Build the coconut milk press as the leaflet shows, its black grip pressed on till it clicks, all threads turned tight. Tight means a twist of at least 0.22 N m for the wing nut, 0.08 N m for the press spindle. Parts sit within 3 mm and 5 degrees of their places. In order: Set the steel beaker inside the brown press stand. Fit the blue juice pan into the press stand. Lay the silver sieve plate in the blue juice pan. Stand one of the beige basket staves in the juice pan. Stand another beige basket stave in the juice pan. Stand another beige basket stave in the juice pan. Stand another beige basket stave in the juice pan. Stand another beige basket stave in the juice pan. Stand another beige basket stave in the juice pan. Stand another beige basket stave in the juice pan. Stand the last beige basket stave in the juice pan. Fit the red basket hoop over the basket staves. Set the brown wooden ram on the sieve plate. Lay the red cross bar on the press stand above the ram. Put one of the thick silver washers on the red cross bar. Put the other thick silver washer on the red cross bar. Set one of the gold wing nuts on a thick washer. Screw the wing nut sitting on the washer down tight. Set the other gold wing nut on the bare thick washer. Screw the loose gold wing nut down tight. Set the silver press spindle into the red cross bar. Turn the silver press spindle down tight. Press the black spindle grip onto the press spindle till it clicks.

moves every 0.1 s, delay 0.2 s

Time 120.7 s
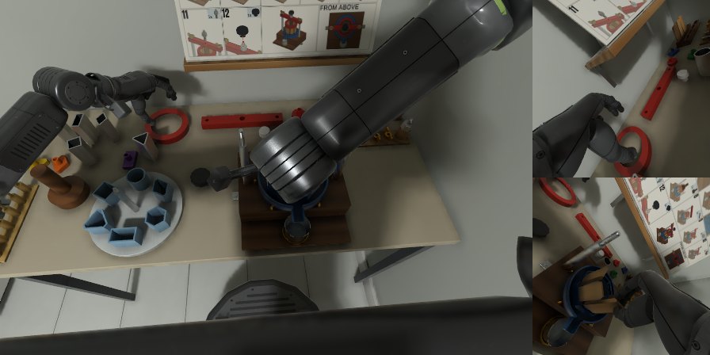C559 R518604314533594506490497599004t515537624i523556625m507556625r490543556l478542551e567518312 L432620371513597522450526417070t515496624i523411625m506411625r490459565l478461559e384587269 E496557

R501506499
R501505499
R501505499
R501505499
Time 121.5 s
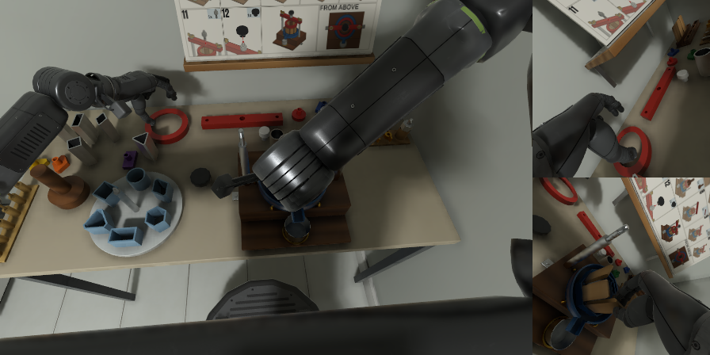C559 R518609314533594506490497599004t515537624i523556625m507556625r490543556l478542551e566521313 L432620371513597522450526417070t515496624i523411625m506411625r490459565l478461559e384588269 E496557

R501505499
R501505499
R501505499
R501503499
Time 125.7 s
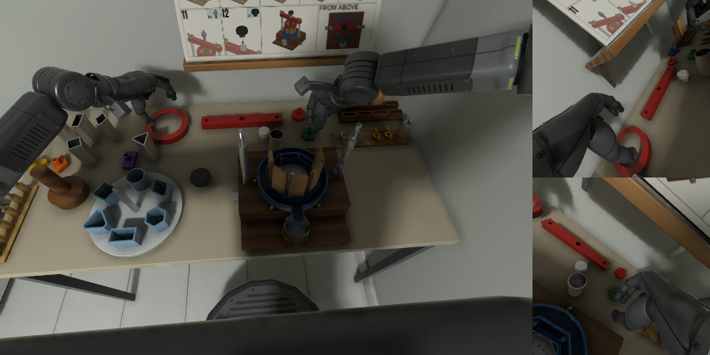C559 R534629365491599486486512598018t515531625i523563625m506563625r490540566l479539560e599542306 L432620370513597522450525417070t515496624i523411625m506411625r490459565l478461559e384587269 E496557

R534507535501499515500e507534494
R533495531502500513500
R533484528502501512500
R532476525502501510500
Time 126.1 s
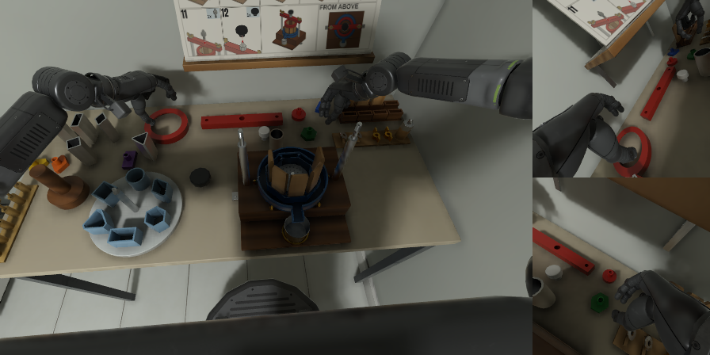C559 R546637381472595484481511598018t515531625i523563625m506563625r490540566l479539560e603556304 L432620370513597522450525417070t515496624i523411625m506411625r490459565l478461559e384587269 E496557

R530474525503502509500
R526475524503503507500
R522481525503505506500
R519485528503506505500
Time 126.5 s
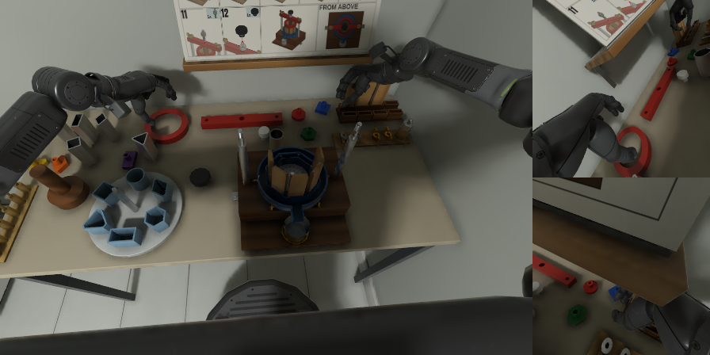C559 R558629392458590487482506598018t515531625i523563625m506563625r490540566l479539560e604563302 L432620370513597522450526417070t515496624i523411625m506411625r490459565l478461559e383587269 E496557

R515492524503505503500
R510495518502504502500
R506497510
hold
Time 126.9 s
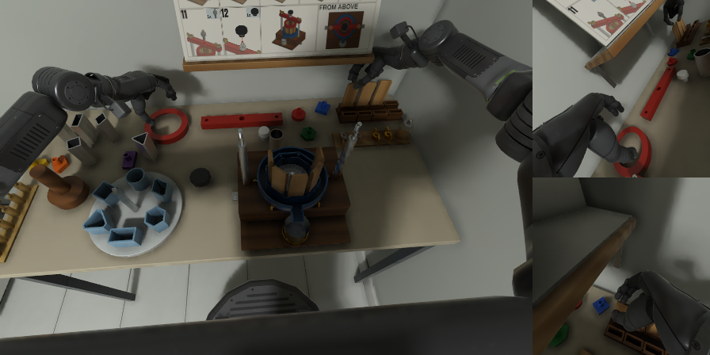C559 R566623403451587493488501599018t515531625i523563625m506563625r490540566l479539560e597566306 L432620370513597522450525417070t515496624i523411625m506411625r490459565l478461559e383587269 E496557

hold
hold
R500506499501501500500
R500513499
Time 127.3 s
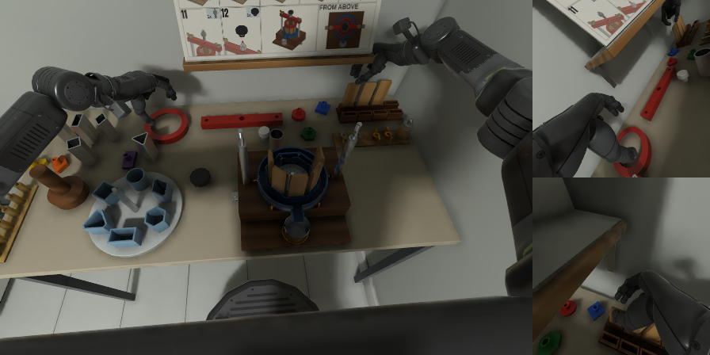C559 R567623406450587495490500599018t515531625i523563625m506563625r490540566l479539560e593567308 L432620370513597522450525417070t515496624i523411625m506411625r490459565l478461559e384587269 E496557

R500516498
R499513499500501500500
R499507499
hold
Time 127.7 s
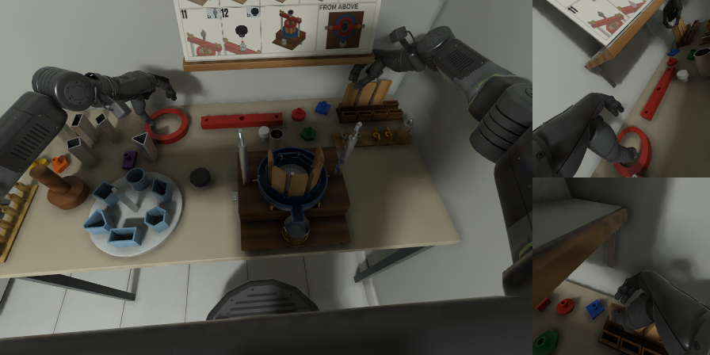C559 R568627406450587496491500600018t515531625i523563625m506563625r490540566l479539560e592569308 L432620370513597522450525417070t515496624i523411625m506411625r490459565l478461559e384587269 E496557

hold
Rt500504500i500498500m500497500
Rt500506500i500496500m500495500
Ri500496500m500495500
Rt500505500i500495500m500495500
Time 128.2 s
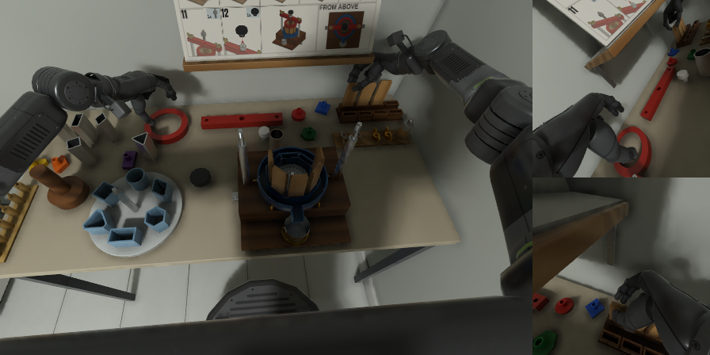C559 R567629406450587496491500600017t515531625i523563625m506563625r490540566l479539560e591570308 L432620370513597522450525417070t515496624i523411625m506411625r490459565l478461559e384587269 E496557

Rt500505500i500495500m500495500
Rt500500499i500495500m500499500
Rt500505498i500499499m500498499
Rt501512496i499497498m499496497r500500498l500500498
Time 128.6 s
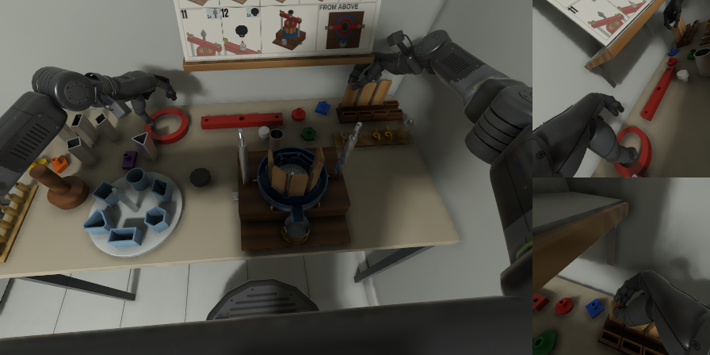C559 R567629406450587496492500600007t515536625i524558626m507557626r490540566l479539560e591570308 L432620370513597522450525417070t515496624i523411625m506411625r490459565l478461559e384587269 E496557

Rt502519493i499495497m499492496r500500497l500500497
Rt502518493i499493497m499492496l501500497
Rt502517494i499492497r500500497l501500497
Rt502516494m500491496r500500497
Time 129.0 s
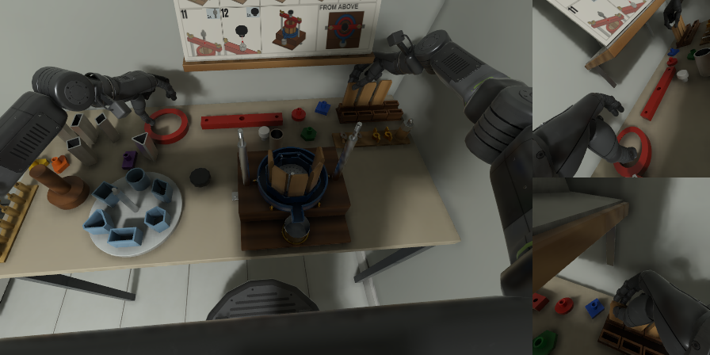C559 R567629406450587496492500600005t515538624i523558625m506557625r490540564l479539558e591570308 L432620370513597522450525417070t515496624i523411625m506411625r490459565l478461559e384587269 E496557

Rl500500498
Rr500500497l500500498
hold
Rr500501497l500501498
hold
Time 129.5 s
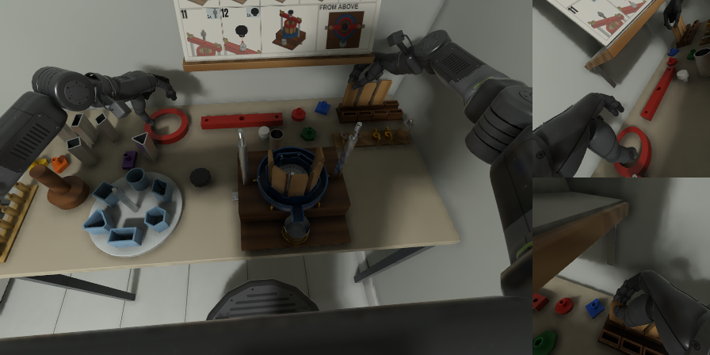C559 R567629406450587496492500600004t515538624i524557625m507557625r490540560l479539554e591570308 L432620370513597522450525417070t515496624i523411625m506411625r490459565l478461559e384587269 E496557

hold
R500498498r499501499l500501499
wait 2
Rr500501499l500501499
hold
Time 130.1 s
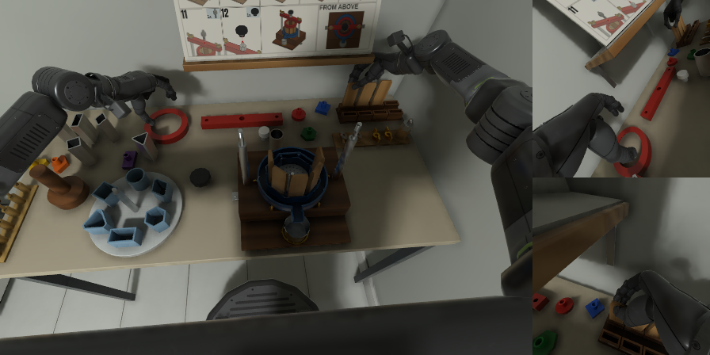C559 R567629406450587496492500600004t515538624i524557625m507557625r490541557l478541552e591570308 L432620370513597522450525417070t515496624i523411625m506411625r490459565l478461559e384587269 E496557

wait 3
Re497506499
hold
Re496511499
hold
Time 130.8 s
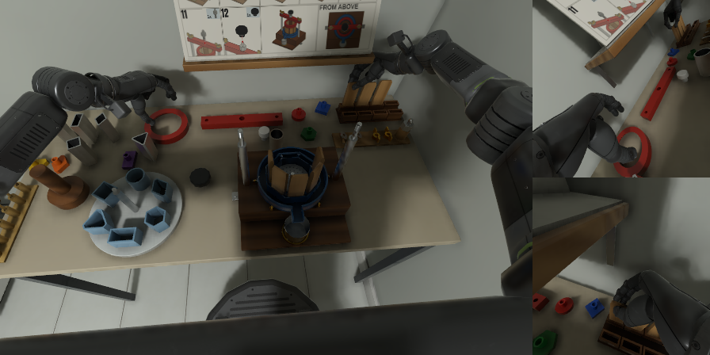C559 R567629406450587496491500600004t515538624i524557625m507557625r490542556l478542551e591571308 L432620370513597522450525417070t515496624i523411625m506411625r490459565l478461559e384587269 E496557

Re495511499
hold
Re493511499
hold
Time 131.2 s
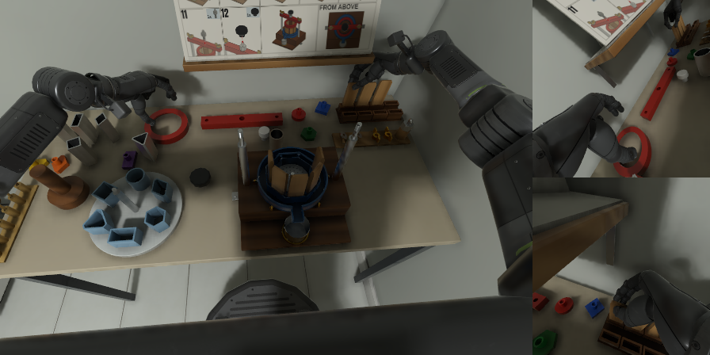C559 R568629406450587496492500600004t515538624i524557625m507557625r490542556l478542551e591574307 L432620370513597522450525417070t515496624i523411625m506411625r490459565l478461559e384587269 E496557

Re492510500
hold
hold
hold
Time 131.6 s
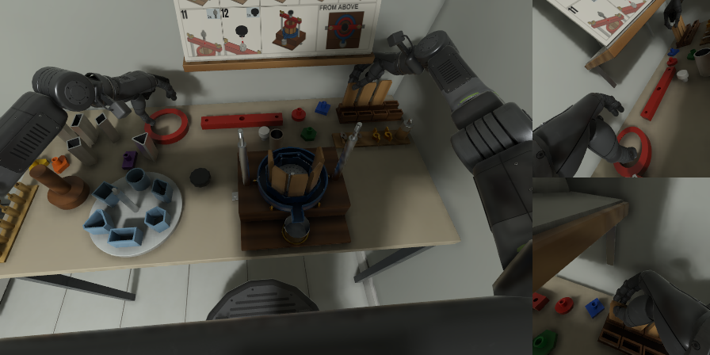C559 R568629406450587496492500600004t515538624i524557625m507557625r490542556l478542551e589578307 L432620370513597522450525417070t515496624i523411625m506411625r490459565l478461559e384587269 E496557

R500496499e497502501
R500490499e500501499
R499483498
R500475496500499500500
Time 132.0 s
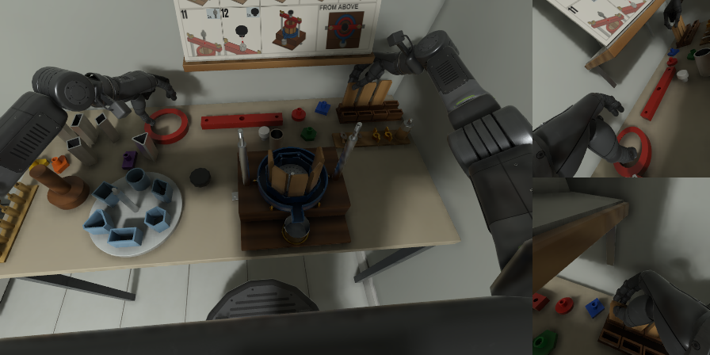C559 R567629406450587496492500600004t515538624i524557625m507557625r490542556l478542551e588579307 L432620370513597522450525417070t515496624i523411625m506411625r490459565l478461559e384587269 E496557

R499473493499497501500
R495479488498493502500
R491488481498490503500
R485499471497488503500
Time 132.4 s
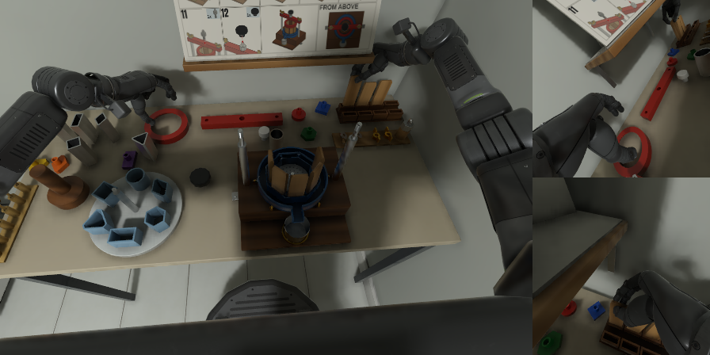C559 R567621405450586495490500600004t515538624i524557625m507557625r490542556l478542551e591578306 L432620370513597522450526417070t515496624i523411625m506411625r490459565l478461559e384587269 E496557

R480506462497487504500
R474510458497486503500
R469512458498486503500t503516494i498492497r500501499
R465511461499487503500
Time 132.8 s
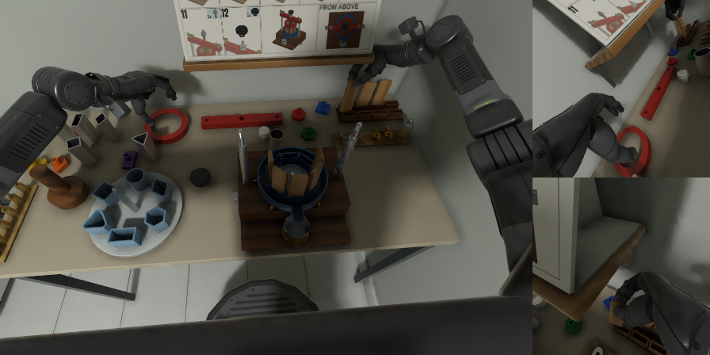C559 R562619394448584484475503597004t515538624i524557625m507557625r490542556l478542551e596582301 L432620370513597522450525417070t515496624i523411625m506411625r490459565l478461559e384587269 E496557

R465509465499488502500e506513487
R466504470499490502500
R467501473500491501500
R466496474501492501500
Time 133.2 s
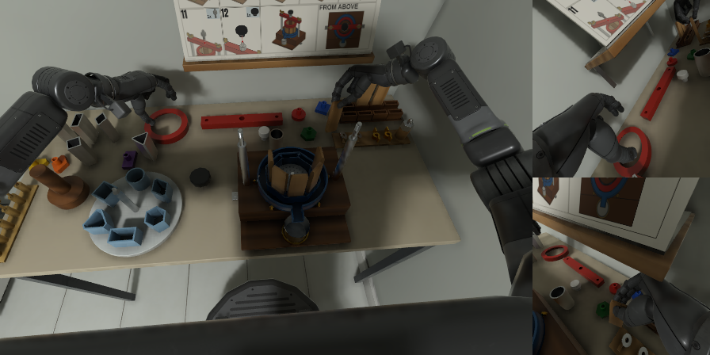C559 R549624379449582474459503591004t516538624i524557625m507557625r490543556l478542551e600589294 L432620370513597522450525417070t515496624i523411625m506411625r490459565l478461559e384587269 E496557

R462490473502491501500
R459483473502491501500
R459479474503492500500
R463476476503493500500
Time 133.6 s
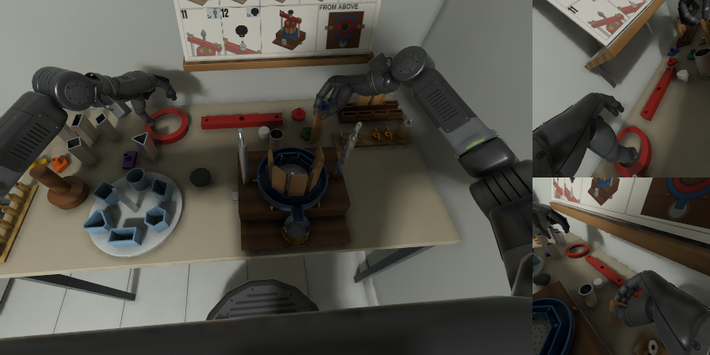C559 R535623368452582469448502585004t516538624i524557625m507557625r490543556l478542551e601592292 L432620370513597522450525417070t515496624i523411625m506411625r490459565l478461559e384587269 E496557

R467474478503494500500
R472474480503494499500
R475474480503494499500
R477474478503493499500
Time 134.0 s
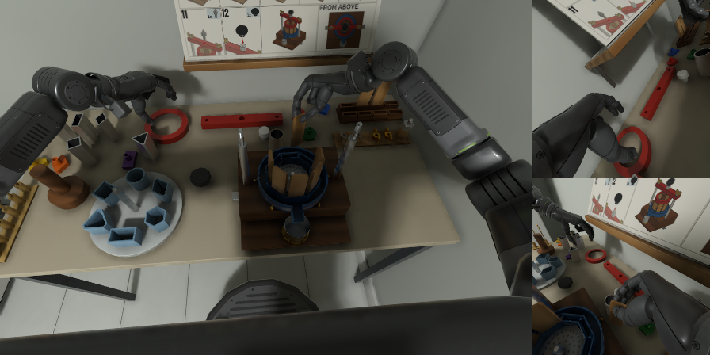C559 R521615359455583467440499580004t516538624i524557625m507557625r490543556l478542551e600592292 L432620371513597522450525417070t515496624i523411625m506411625r490459565l478461559e384587269 E496557

R477472474503493499500
R481474469502492498500e500490506
R486479466501491498500
R492489468499491498500
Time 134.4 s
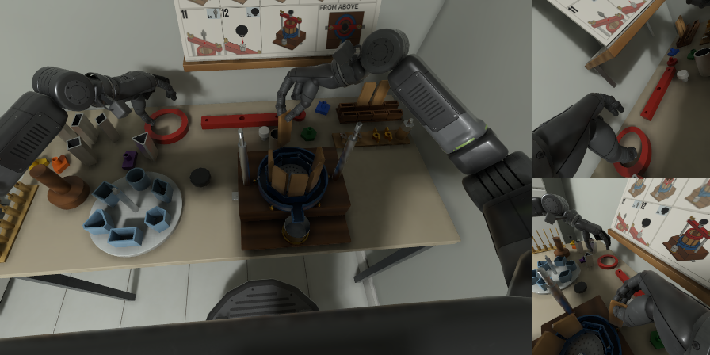C559 R511605350460586467433497574004t516538624i524557625m507557625r490543556l478542551e598590295 L432620370513597522450525417070t515496624i523411625m506411625r490459565l478461559e384587269 E496557

R496498474498492498500
R499507484498495499500
R500511493
R500509497
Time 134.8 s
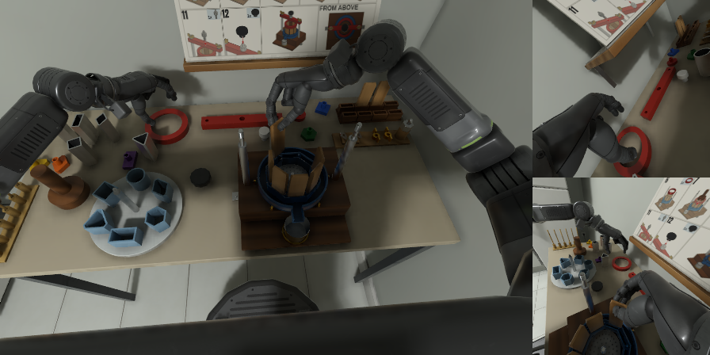C559 R507600339467587463425499566004t516538624i524557625m507557625r490543556l478542551e599588296 L432620371513597522450526417070t515496624i523411625m506411625r490459565l478461559e384588269 E496557

Rt501516494
R501499499
hold
hold
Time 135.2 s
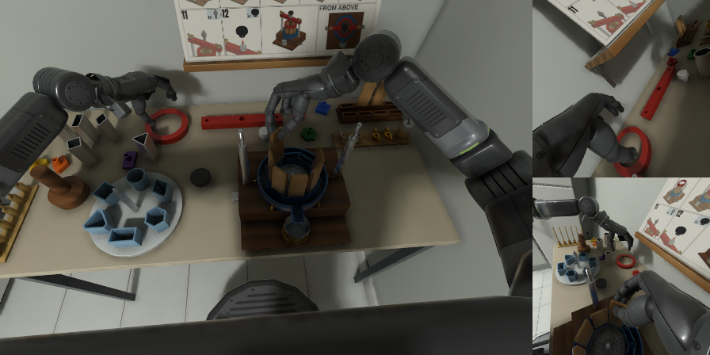C559 R507604337467586462424500564004t516538624i524557625m507557625r490543556l478542551e599590295 L432620371513597522450525417070t515496624i523411625m506411625r490459565l478461559e384588269 E496557

hold
hold
R501500500
hold
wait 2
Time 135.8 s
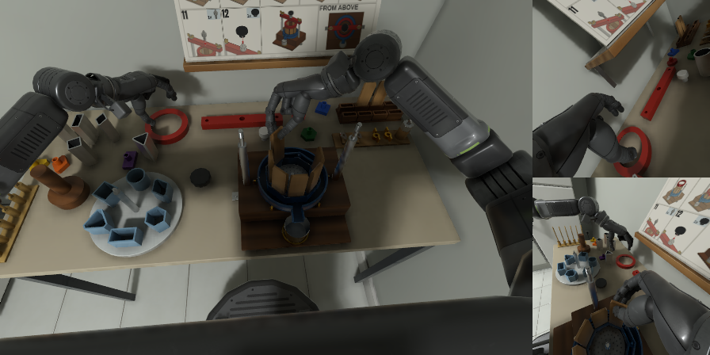C559 R507603337467586462424500564004t516538624i524557625m507557625r490543556l478542551e599590295 L432620371513597522450526417070t515496624i523411625m506411625r490459565l478461559e384588269 E496557

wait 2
R501499499501500501500
R501500498501500502500
R501500498502500502500
hold
R501499499502500502500
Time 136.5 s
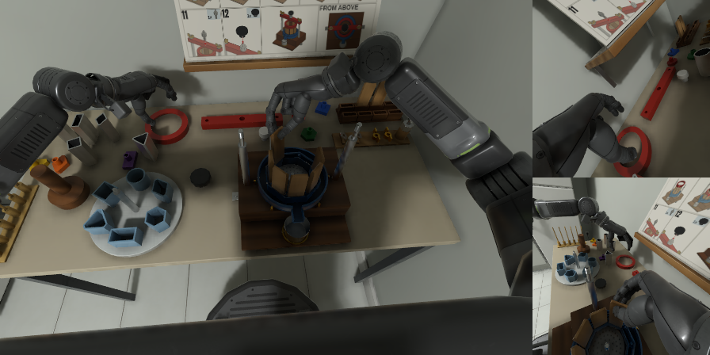C559 R507604337466586462424498564004t516538624i524557625m507557625r490543556l478542551e599590294 L432620371513597522450525417070t515496624i523411625m506411625r490459565l478461559e384588269 E496557

hold
R501500499501500502500
R500500499501500502500
R501500499502500502500
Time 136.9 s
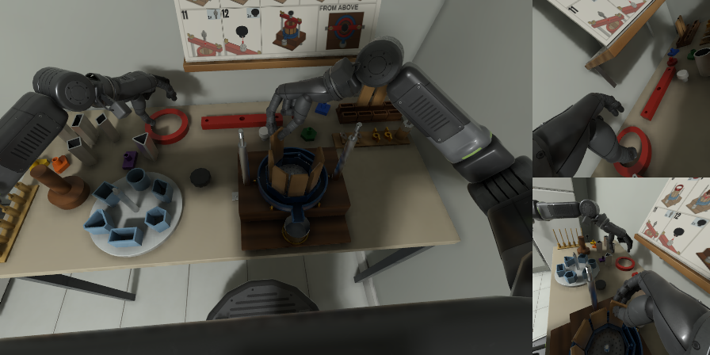C559 R507604337464586464424495564004t516538624i524557625m507557625r490543556l478542551e600591293 L432620371513597522450525417070t515496624i523411625m506411625r490459565l478461559e384588269 E496557

R501501499
R501503499
R500505499
R500506499
